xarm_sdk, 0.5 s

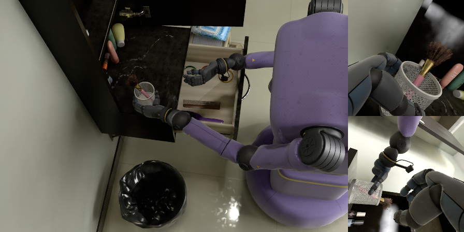R 577 -95 332, 99 -2 -14, 8 87 48, 30, tips 17 17 106, 26 63 107, 7 63 107. L 741 -5 280, 45 -83 -34, -88 -48 0, 73, tips 17 4 105, 26 -84 106, 7 -84 106. Camera 385 716 1755, 14 -40 -91, -98 -17 -8
right.set_servo_cartesian([577.4, -95.4, 332.0, 106.7, 60.1, 103.5])
right.set_gripper_position(308)
right.move_thumb(16.6, 17.4, 105.6)
right.move_index(26.3, 63.0, 106.6)
right.move_middle(7.2, 63.0, 106.6)
left.set_servo_cartesian([741.2, -5.1, 279.5, 179.5, -69.8, -61.1])
left.set_gripper_position(747)
left.move_thumb(16.9, 4.1, 105.4)
left.move_index(26.3, -84.1, 106.5)
left.move_middle(7.2, -84.1, 106.5)

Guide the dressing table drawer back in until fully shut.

right.set_servo_cartesian([474.6, -156.7, 287.6, 113.5, 34.1, 96.9])
right.set_gripper_position(309)
right.move_thumb(16.8, 17.0, 105.6)
right.move_index(26.3, 62.2, 106.6)
right.move_middle(7.2, 63.2, 106.6)
left.set_servo_cartesian([741.3, -5.8, 279.6, 179.6, -69.8, -61.2])
left.set_gripper_position(598)
left.move_thumb(18.4, -13.3, 106.7)
left.move_index(26.3, -71.4, 107.0)
left.move_middle(7.2, -78.4, 106.9)
